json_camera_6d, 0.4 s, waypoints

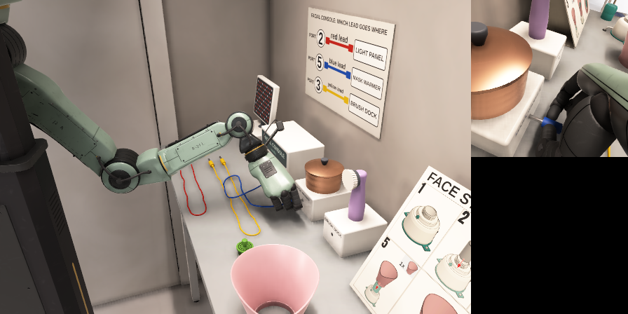R 155 132 1068, 38 72 58, 32 49 -81, 1, tips 23 41 128, 25 68 131, 8 55 75, -14 52 67. Base. Camera 639, -5 -89 -45
{"arm": {"position": [0.155, 0.132, 1.068], "rotation": [0.871, -0.490, 0.044, 0.318, 0.491, -0.812], "gripper": 0.001, "thumb": [0.023, 0.041, 0.128], "index": [0.025, 0.068, 0.131], "middle": [0.008, 0.055, 0.075], "ring": [-0.014, 0.052, 0.067]}, "base": [0.000, 0.000, 0.000]}

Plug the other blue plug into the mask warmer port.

{"arm": {"position": [0.162, 0.130, 1.070], "rotation": [0.870, -0.491, 0.044, 0.318, 0.490, -0.812], "gripper": 0.000, "thumb": [0.024, 0.049, 0.125], "index": [0.026, 0.060, 0.126], "middle": [0.008, 0.054, 0.075], "ring": [-0.013, 0.052, 0.067]}, "base": [0.000, 0.000, 0.000]}
